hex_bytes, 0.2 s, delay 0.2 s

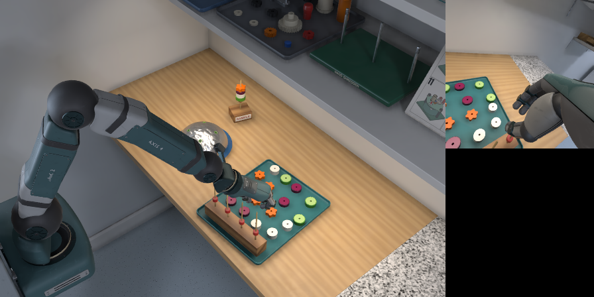R 83 1126 957, 6 94 33, 98 1 -21, 24, tips 15 27 124, 21 66 125, 4 67 125. Camera 1316, 0 70 72, 100 1 0

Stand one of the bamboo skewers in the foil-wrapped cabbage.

7E98068067F7800824BE4800800800800800800800800800
